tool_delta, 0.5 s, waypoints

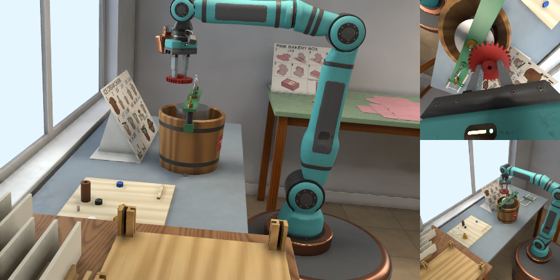R -85 308 1659, -1 100 0, -75 0 -66, 31. Base. Camera 645, 2 31 95, 100 -8 0

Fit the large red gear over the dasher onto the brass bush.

R518478503500500500469 B500500500
